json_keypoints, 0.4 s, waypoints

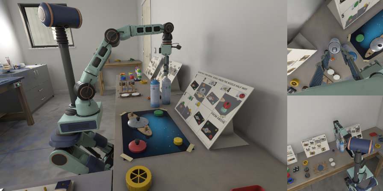R 574 81 1060, -1 1 -100, -42 -91 0, 46. Base. Camera 254 -898 1256, 15 93 -34, 99 -17 -3
{"arm": {"points": [574.7, 79.7, 1179.6, 587.7, 110.3, 1059.7, 560.1, 50.9, 1059.4]}, "base": [0.0, 0.0, 0.000]}

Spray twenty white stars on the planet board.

{"arm": {"points": [507.5, 70.1, 1224.3, 528.4, 116.9, 1104.6, 485.7, 25.1, 1104.0]}, "base": [0.0, -0.1, 0.000]}
